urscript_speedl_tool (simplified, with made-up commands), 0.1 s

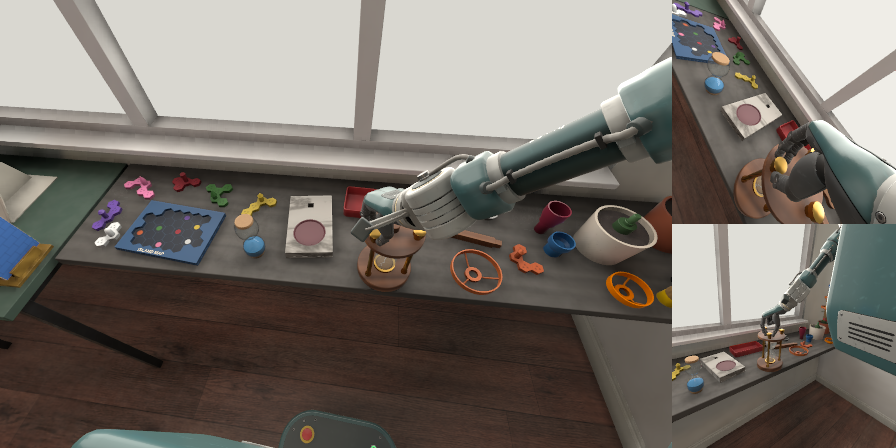R 80 471 332, 0 100 1, -38 0 92, 18, tips 16 29 124, 24 62 126, 6 62 125, -10 42 56, -22 41 51. Base. Camera 669, 0 80 60, 100 0 0

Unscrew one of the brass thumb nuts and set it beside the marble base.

speedl(in_tool([0.032, 0.001, -0.011, -0.04, 0.45, -1.07]), a=5)
rq_move(246)
set_thumb([0.000, 0.000, 0.000])
set_index([0.000, 0.000, 0.000])
set_middle([0.000, 0.000, 0.000])
set_ring([0.000, 0.000, 0.000])
set_little([0.000, 0.000, 0.000])
set_base([0.000, 0.000, 0.00])
